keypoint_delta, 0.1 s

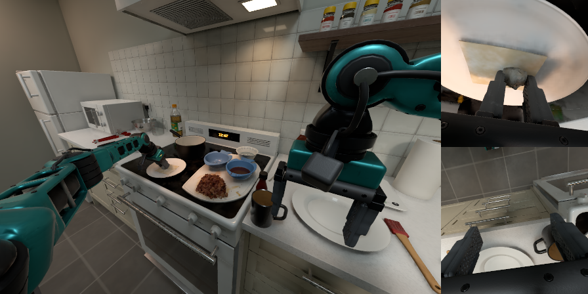R 147 203 177, 0 100 0, -86 0 51, 94. L -302 397 686, 20 85 48, -92 0 39, 27. Camera 1338, 0 39 92, 100 0 0

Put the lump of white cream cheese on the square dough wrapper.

L500500500488500505512500495
